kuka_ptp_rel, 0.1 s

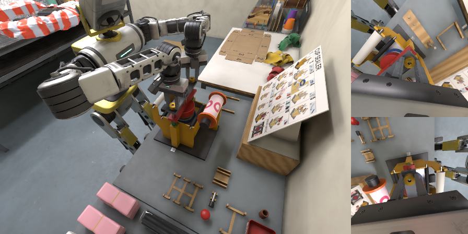R joints 116 33 -103 111 111 -84 162, 380 -97 293, 0 1 -100, -100 -4 0, 27. L joints 93 32 -76 111 98 -104 -155, 381 92 292, 0 0 -100, 82 57 0, 27. Torso joints 376. Base. Camera 624 -506 749, -33 58 -74, 89 45 -5

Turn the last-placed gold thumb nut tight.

R: PTP_REL {A1 -0.11, A2 -0.10, A3 0.02, A4 -0.26, A5 0.14, A6 -0.15, A7 -0.28}
R: GRIP(39.1)
L: PTP_REL {A1 -0.01, A2 -0.02, A3 -0.04, A4 -0.07, A5 0.00, A6 0.01, A7 0.08}
L: GRIP(39.1)
